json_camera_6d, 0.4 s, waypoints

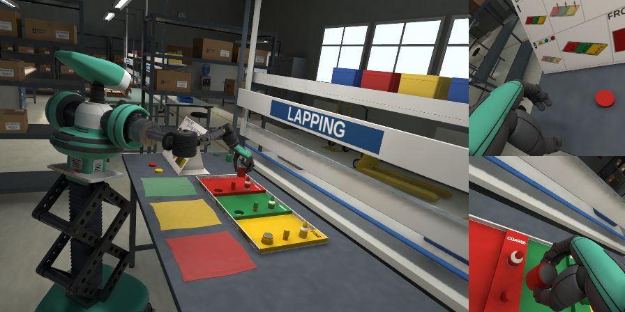R 39 68 1596, -10 95 29, 99 8 10, 35, tips 15 20 124, 24 71 126, 6 70 125, -10 43 56, -22 42 51. L -580 -101 1908, -11 95 28, -48 19 -85, 50, tips 15 -14 124, 24 -79 125, 6 -79 125, -10 -40 66, -21 -39 59. Base. Camera 1491, 11 -96 -27
{"right": {"position": [0.039, 0.068, 1.596], "rotation": [-0.073, -0.293, 0.953, 0.992, 0.077, 0.100], "gripper": 0.035, "thumb": [0.015, 0.020, 0.124], "index": [0.024, 0.071, 0.126], "middle": [0.006, 0.070, 0.125], "ring": [-0.010, 0.043, 0.056], "little": [-0.022, 0.042, 0.051]}, "left": {"position": [-0.580, -0.101, 1.908], "rotation": [0.868, 0.231, -0.440, -0.484, 0.188, -0.855], "gripper": 0.050, "thumb": [0.015, -0.014, 0.124], "index": [0.024, -0.079, 0.125], "middle": [0.006, -0.079, 0.125], "ring": [-0.010, -0.040, 0.066], "little": [-0.021, -0.039, 0.059]}, "base": [0.000, 0.000, 0.000]}

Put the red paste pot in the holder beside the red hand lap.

{"right": {"position": [-0.031, 0.077, 1.580], "rotation": [0.099, -0.270, 0.958, 0.989, 0.131, -0.065], "gripper": 0.020, "thumb": [0.016, 0.033, 0.122], "index": [0.023, 0.064, 0.123], "middle": [0.006, 0.064, 0.123], "ring": [-0.010, 0.043, 0.056], "little": [-0.022, 0.042, 0.051]}, "left": {"position": [-0.580, -0.101, 1.908], "rotation": [0.868, 0.231, -0.440, -0.484, 0.189, -0.855], "gripper": 0.050, "thumb": [0.015, -0.014, 0.124], "index": [0.024, -0.079, 0.125], "middle": [0.006, -0.078, 0.125], "ring": [-0.010, -0.040, 0.066], "little": [-0.021, -0.039, 0.060]}, "base": [0.000, 0.000, 0.000]}
